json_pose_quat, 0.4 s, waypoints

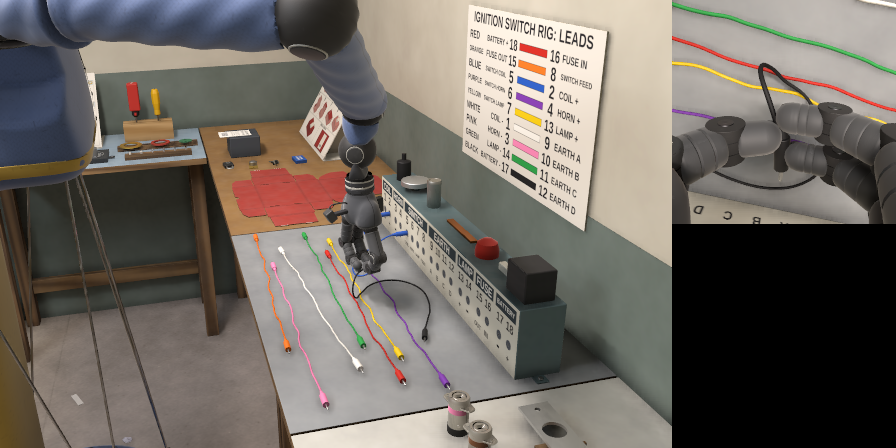R 694 -249 79, 5 0 -100, -18 98 -1, 0, tips 0 -13 159, 15 4 159, -15 12 161. Base. Camera 273 -1563 737, 24 89 -37, 96 -27 -2
{"arm": {"position": [0.694, -0.249, 0.079], "rotation": [0.025, -0.092, 0.995, -0.001], "gripper": 0.000, "thumb": [0.000, -0.013, 0.159], "index": [0.015, 0.004, 0.159], "middle": [-0.015, 0.012, 0.161]}, "base": [0.000, 0.000, 0.000]}

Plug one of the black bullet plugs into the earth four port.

{"arm": {"position": [0.777, -0.307, 0.070], "rotation": [0.029, -0.006, 1.000, -0.005], "thumb": [0.000, 0.002, 0.149], "index": [0.015, -0.007, 0.152], "middle": [-0.015, -0.003, 0.152]}}
